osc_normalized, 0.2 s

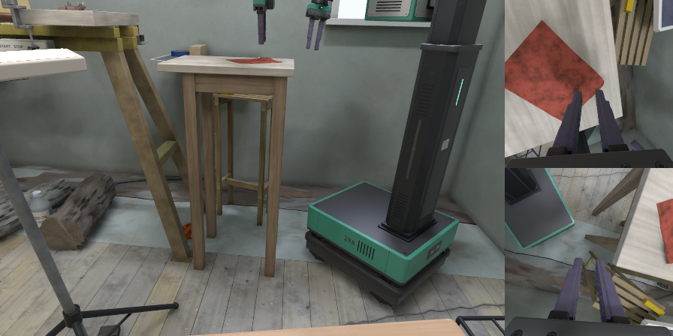R 315 143 847, -7 21 -98, 54 83 14, 20. L 380 330 869, 15 -19 -97, 60 -76 24, 20. Camera -558 1123 923, 71 -58 -40, -62 -78 2

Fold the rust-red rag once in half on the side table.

[-0.029, 0.211, 0.031, 0.108, 0.078, -0.332, 0.50, -0.071, 0.139, 0.013, 0.027, 0.058, 0.215, 0.50]
